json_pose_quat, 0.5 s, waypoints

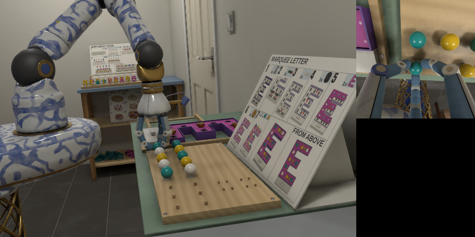R 322 -187 26, 1 0 -100, -76 -65 0, 24, tips 0 -19 147, 17 10 147, -18 10 147. Base. Camera -128 -1035 304, 51 83 -21, 84 -54 -7
{"arm": {"position": [0.322, -0.187, 0.026], "rotation": [0.001, -0.908, 0.420, -0.003], "gripper": 0.024, "thumb": [0.000, -0.019, 0.147], "index": [0.017, 0.010, 0.147], "middle": [-0.018, 0.010, 0.147]}, "base": [0.000, 0.000, 0.000]}

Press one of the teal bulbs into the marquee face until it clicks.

{"arm": {"position": [0.323, -0.187, 0.049], "gripper": 0.004, "thumb": [0.000, -0.003, 0.139], "index": [-0.003, -0.002, 0.134], "middle": [0.002, -0.001, 0.135]}}
